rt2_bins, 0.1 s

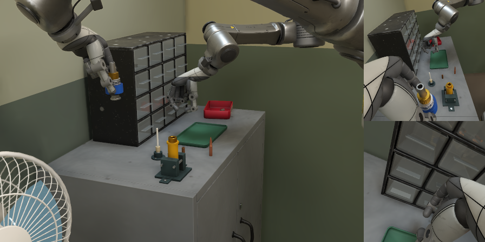R 686 -61 991, 3 18 -98, 100 5 4, 11, tips 17 32 122, 18 70 124, 7 47 80, -11 43 71. L 575 343 1164, -33 -21 -92, -54 84 0, 19, tips 15 -27 134, 16 -74 135, 7 -49 68, -11 -47 60. Base. Camera -66 1000 1364, 55 -78 -30, -82 -57 -2

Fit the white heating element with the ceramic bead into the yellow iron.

0 125 147 127 128 127 135 229 128 128 128 128 128 128 128 128 128 128 128 128 128 128 128 128 128 128 245 128 128 128 128 128 128 128 128 128 128 128 128 128 128 128
